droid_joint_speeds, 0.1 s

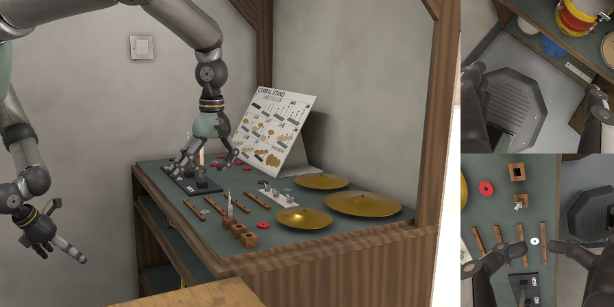R joints 112 56 -129 100 -68 9 -39, 505 -383 956, -2 0 -100, -99 17 2, 23, tips 0 -21 129, 23 99 132, 0 19 131, -23 98 133. L joints 17 -4 -96 82 -67 -106 -85, 208 -81 700, 53 15 -83, 37 -93 6, 126, tips 0 76 145, 23 -74 147, 0 -74 147, -23 -74 147. Torso joints 794. Base. Camera -20 -1272 1254, 53 81 -24, 84 -55 -1

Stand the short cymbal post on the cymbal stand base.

[-0.41, 0.04, 0.25, -0.50, 0.02, -0.04, -0.45, 0.81, 0.000, 0.000, 0.000, 0.000, 0.000, 0.000, 0.000, 0.000, 0.000, 0.000, 0.000, 0.000, -0.02, 0.01, 0.03, 0.03, -0.01, -0.03, -0.02, 0.00, 0.000, 0.000, 0.000, 0.000, 0.000, 0.000, 0.000, 0.000, 0.000, 0.000, 0.000, 0.000, -0.007, 0.000, 0.000, 0.00]
